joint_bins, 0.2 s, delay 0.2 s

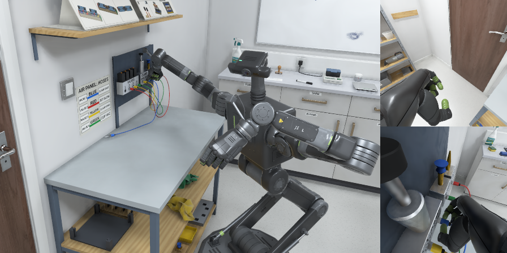R joints 103 102 -61 67 43 -97 100, 212 -862 223, 43 -25 -87, -73 -66 -17, 4, tips 15 33 106, 18 58 109, 7 45 63, -10 43 56, -22 41 51. L joints -12 107 52 120 94 -68 77, 461 277 284, 18 -45 -88, -93 -36 0, 13, tips 17 -27 106, 17 -67 107, 6 -44 74, -10 -40 66, -22 -39 59. Torso joints 183. Base. Camera 957 1043 792, -45 -80 -39, -88 47 4

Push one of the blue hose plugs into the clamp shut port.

129 134 135 139 127 118 126 46 129 125 128 128 131 128 128 128 132 128 127 132 129 127 131 128 128 128 128 128 128 128 35 128 128 128 128 128 128 128 128 128 128 128 128 128 128 128 128 128 128 128
